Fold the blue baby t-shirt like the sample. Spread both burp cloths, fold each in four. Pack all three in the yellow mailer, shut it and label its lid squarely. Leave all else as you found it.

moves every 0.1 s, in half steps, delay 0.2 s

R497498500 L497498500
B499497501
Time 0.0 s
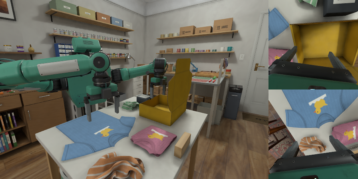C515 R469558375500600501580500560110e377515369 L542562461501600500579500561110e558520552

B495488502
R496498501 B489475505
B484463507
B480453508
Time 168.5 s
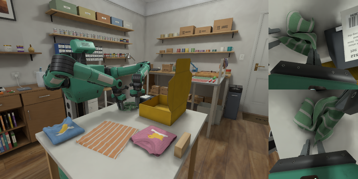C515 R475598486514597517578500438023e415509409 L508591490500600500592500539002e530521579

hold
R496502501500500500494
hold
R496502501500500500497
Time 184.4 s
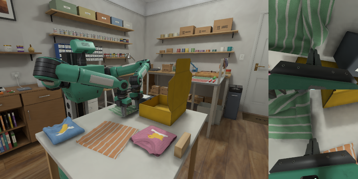C515 R484594448506599509578501437002e404512400 L509593479511599491563500578002e529517570

R500504497
hold
hold
R497500500497500500512 L501502502502500499511
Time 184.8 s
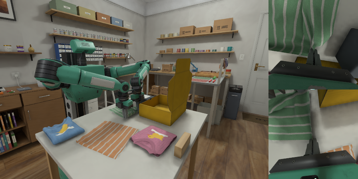C515 R486596446506599508578500437002e404513400 L511595477511599491563500578002e529518569

hold
R498500501500500500500
hold
R498500501500500500513 L498498501499500498514
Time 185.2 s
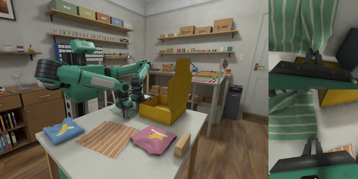C515 R486596446506600507578500437014e405513400 L511596477512599491562500578013e529518569

hold
R498494501 L498494501500500500500
R499472498 L498474504
R499448493 L498452507
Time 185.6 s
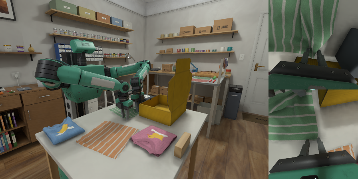C515 R486597446506600508578500437027e405513400 L511596478512599491563500578027e529518569

R499434493 L498440510e495470515
R498438494 L498444513500502500500
R496462498 L495464512500514500500
R494488505 L491488514500528500500
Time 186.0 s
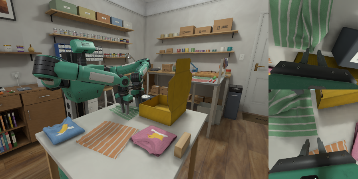C515 R486588445506600508578500437027e403509400 L511588479512599491563500578027e528514572

R491500511 L485500516500534500500
R486502517 L479502518500536500500
R480502523502500499500 L474502522501536502500
R475504527 L471502525503534500500e500502516
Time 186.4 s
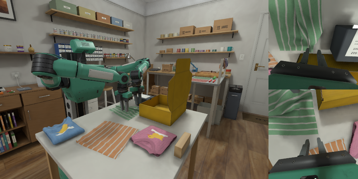C515 R485583446506600508578500437027e401507400 L510583482510599489575500567027e528513576

R474504531 L468502528502534499500e500502518
R469506535 L464502529500536500500e501504523
R467506539 L464504531501536502500
R467506539e501490504 L462506533501536502500
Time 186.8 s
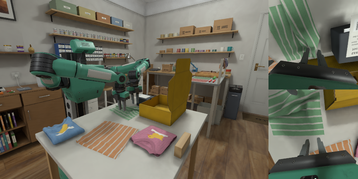C515 R481584451507599508578500437027e400507400 L504584486507599488589499545027e528514580

R466506540 L459506533500534500500
R463506543 L458504534500534500500
R463506546 L458504534500536500500
R464506544 L458504534501536502500
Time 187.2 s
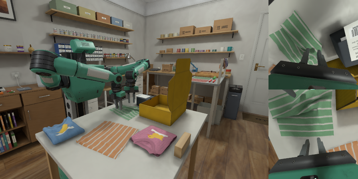C515 R473586461507599508578500437027e400504400 L495586494503599486599499517027e529516586

R464508544 L458506534501536502500
R463508543502500499500 L459506533502534499500e499502511
R464506541e508490509 L461504531502534499500e498500510
R466504540 L462502530501536502500e498500510
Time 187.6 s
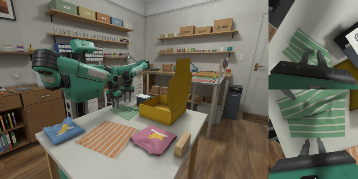C515 R467587469507599508578500437027e401503402 L488587500500599487600500494027e529518590

R469504538 L464504529501536502500e501506510
R471506533 L467504526500534500500
R474506531 L472504522500534500500
R477504528 L475502519501536502500
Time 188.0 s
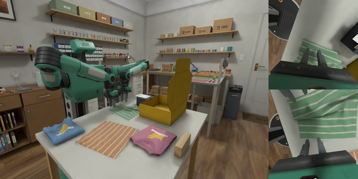C515 R460589478507599509578500437027e403501404 L480588508496599488594499465027e528518592

R481502521 L478502517501536502500
R485502516 L484500512500532500500
L490500506500520500500
L494500502502508499500
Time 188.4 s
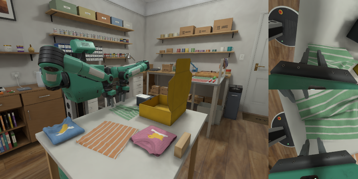C515 R455590483507599509578500437027e405500406 L475589511493599490582500443027e529519593

R497498500
L497498500500500500500
hold
R498500501
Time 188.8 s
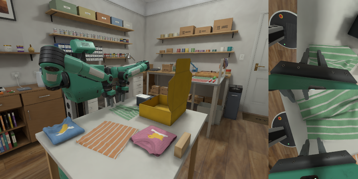C515 R455590484507599509578500437027e406500406 L474590512493599491578500438027e529520593

R498506501 L499506498
R497516503 L497514497
R495522504 L497520497
R494524505 L497522497e502506490
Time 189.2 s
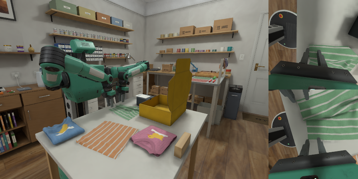C515 R455591484507599509578500437027e406500407 L474590512492599491578500438027e529520593

R495520504 L497520497
R495516504 L499514496
R497508503 L499506498
hold
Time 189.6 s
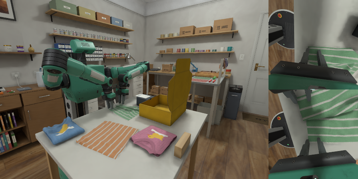C515 R454596485507599509578500437027e409502407 L474595511492599490578500438027e529522591

hold
hold
R497502500 L497502500
R497506500e503500500 L497504500
R497508500 L498506501
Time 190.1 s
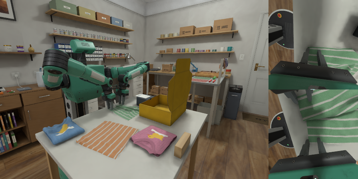C515 R454597485507599509578500437027e409503407 L474596511492599490578500438027e530522591

R497506500 L498506501
hold
hold
hold
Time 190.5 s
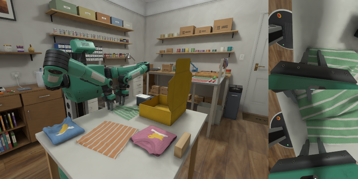C515 R454598485507599509578500437026e410503407 L474597511492599490578500438027e530523591

R498502501 L499500498
R498504501 L499502498
hold
hold
L497502500
L497504500
hold
hold
R497504500502500499494 L497504500500500500493
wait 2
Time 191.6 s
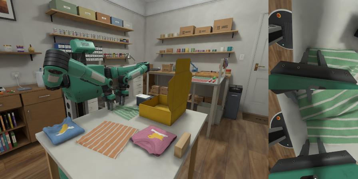C515 R454598485507599509578500438026e410503408 L474597511493599490578500438027e530523591

hold
R499504498500500500494 L497504500501500502495
hold
hold
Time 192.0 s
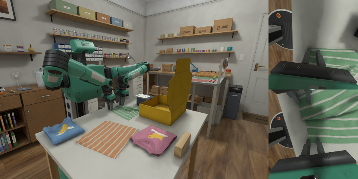C515 R454598485508599509578500438015e410503407 L474597511493599490578499438016e530523590

hold
R498504501500500500495 L497504500500500500494
hold
hold
hold
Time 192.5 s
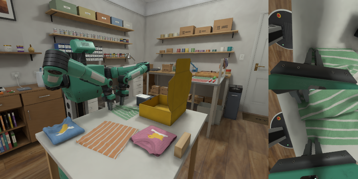C515 R454598485507599509578500438011e410504407 L474597511493599490578499438010e530523590

R499504498500500500497 L498504501501500502497
R499504498500500500497
L497504500500500500500
hold
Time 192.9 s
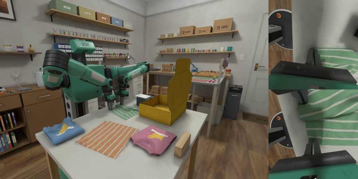C515 R454598485507599509578500438006e410503407 L474597511493599490578499438005e530523590

R497504500500500500495 L498504501500500500495
hold
hold
hold
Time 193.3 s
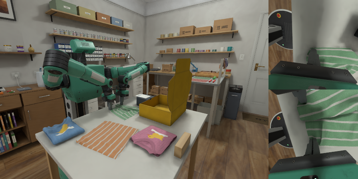C515 R454598485507599509578500438001e410503407 L474597511493599490578500438000e530523590

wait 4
L497496500
L497490500
L497484500
L498482501500500500511
L499486498502500499500
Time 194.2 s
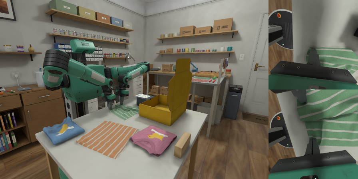C515 R454598485507599509578500438001e410503407 L474596511493599491578500438000e530523590

L497490497505500496512
L498494494505500496500
L499496493505500496511
L500496494505500496500
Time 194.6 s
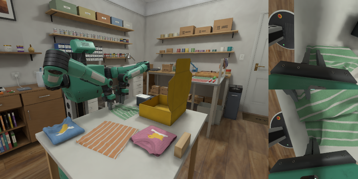C515 R454598485507599509578500438001e410503407 L474594511494599492578500438022e530521590

L499496496505500496500
L499498498503500497500
hold
hold
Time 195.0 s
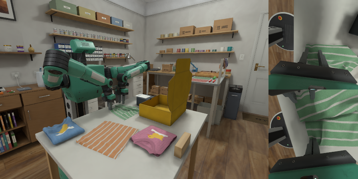C515 R454598485507599509578500438001e410503407 L475593510496600495578500438033e530519586

L497498500
L497500500
L496504501
L494510502
L494514502
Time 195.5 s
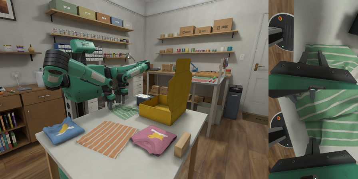C515 R454598485507599509578500438001e410503407 L475593509497600496578500438033e530519585

L494514502
L496514501
L497512500
hold
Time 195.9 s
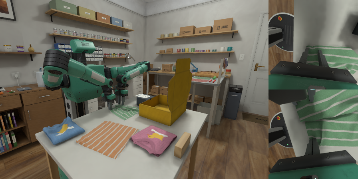C515 R454598485507599509578500438001e410503407 L474596510497600496578500438033e530521584

hold
hold
L497502500500500500494
hold
hold
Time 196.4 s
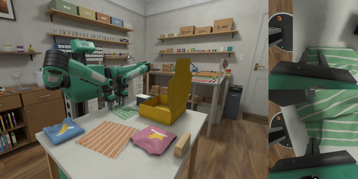C515 R454598485507599509578500438001e410503407 L474597510497600496578500438033e530522584

hold
L498502501501500502494
hold
hold
hold
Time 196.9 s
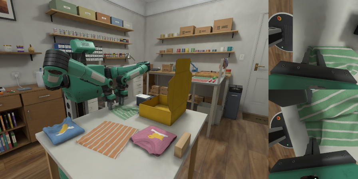C515 R454598485507599509578500438001e410503407 L474597510497600496578499438021e530522584

L497502500500500500495
hold
hold
hold
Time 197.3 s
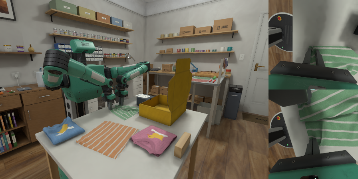C515 R454598485507599509578500438001e410503407 L474597510497600496578500438016e530522584

L498502501500500500494
hold
hold
hold
L497502500501500502497
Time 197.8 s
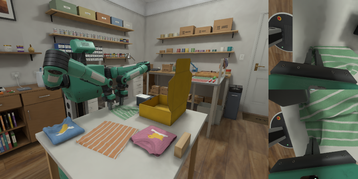C515 R454598485507599509578500438001e410503407 L474597510497600496578499438010e530522584

L497502500501500502497
hold
L498502501500500500495
hold
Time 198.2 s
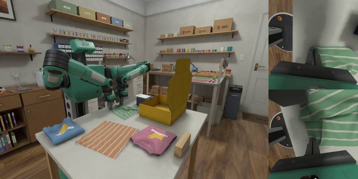C515 R454598485507599509578500438001e410503407 L474597510497600496578500438006e530522584

hold
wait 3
R495484488 L504482502e497486508
R492462478 L513462502
R489442469 L520442501
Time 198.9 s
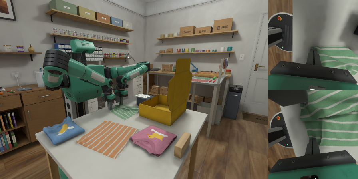C515 R454598485507599509578500438001e410503407 L474597510497600496578500438002e530522584

R490434464 L524434503
R494430463e442474479 L524430500
R500428466e448472486 L526430496
R508428469498500501500 L529430491502500499500
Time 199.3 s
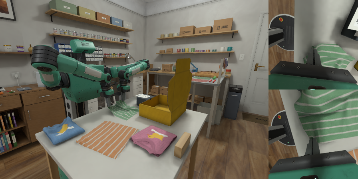C515 R453586478507599509578500438001e400499403 L479585511497600496578500438002e529517590

R516426470495500504500 L532428485503500497500e490468501
R523424469494500505500 L535426480e489464496
R528422465491500505500 L539422474503500497500
R532422464493500504500 L542422472502500496500
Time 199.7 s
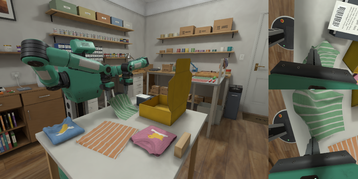C515 R455571471506600507578500438001e391494401 L485570508497600497578500438002e526511594

R535426464494502505500 L542426472502500496500
R535432464494502505500 L542432472503500497500
R536438466493500504500e511480519 L540440470503500497500
R536446466e511482519 L539446469
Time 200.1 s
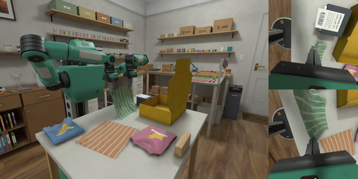C515 R463555463502600503578500437001e390489404 L494554502499600499578500438002e524504591

R538448467 L541448467
R539452466 L541452467e494482471
R542454463 L542454466e494482468
R539458466 L539460469e495486470
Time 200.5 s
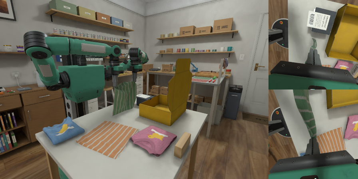C515 R471544456500600500578500437001e392485407 L503543496499600500578500438002e523501586

R535464473 L536464471
R525472481 L527474479
R517482486 L517482486
R506490492
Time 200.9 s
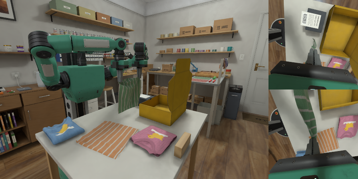C515 R479536450500600500578500437001e395484409 L511535490499600500578500438002e522497581

hold
hold
hold
hold
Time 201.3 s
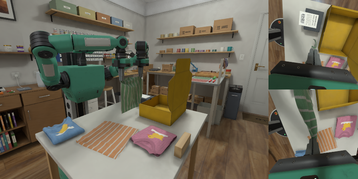C515 R481534448501600500578500437001e396484410 L513533488500600500578500438002e522497579

hold
L497498500
hold
hold
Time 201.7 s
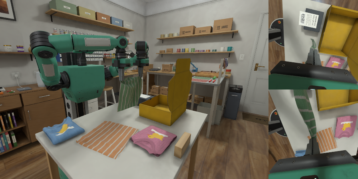C515 R481534448501600500578500437001e396484410 L513533488500600500578500438002e522497579

hold
hold
hold
hold
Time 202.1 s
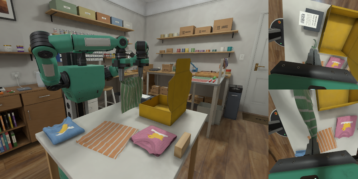C515 R481534448501600500578500437001e396484410 L513533488500600500578500438002e522497579

hold
hold
hold
hold
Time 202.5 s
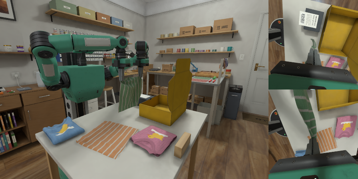C515 R481534448501600500578500437001e396484410 L513533488500600500578500438002e522497579

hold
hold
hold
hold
